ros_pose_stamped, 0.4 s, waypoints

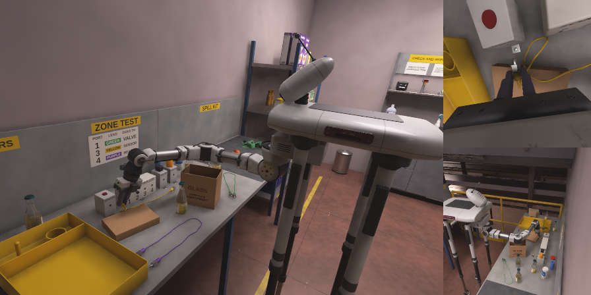R 786 369 941, 21 23 -95, -4 -97 -25, 18. Base. Camera -13 1025 1562, 43 -85 -32, -88 -48 9
pose: {position: {x: 0.7859, y: 0.3692, z: 0.9414}, orientation: {x: -0.987, y: 0.032, z: -0.102, w: 0.121}}
gripper: {position: 0.0178}
base: {forward: 0.0000, left: 0.0000, turn_left: 0.000}

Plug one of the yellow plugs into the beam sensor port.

pose: {position: {x: 0.7928, y: 0.3928, z: 0.9204}, orientation: {x: -0.987, y: 0.033, z: -0.099, w: 0.125}}
gripper: {position: 0.0000}
base: {forward: 0.0000, left: 0.0001, turn_left: 0.000}
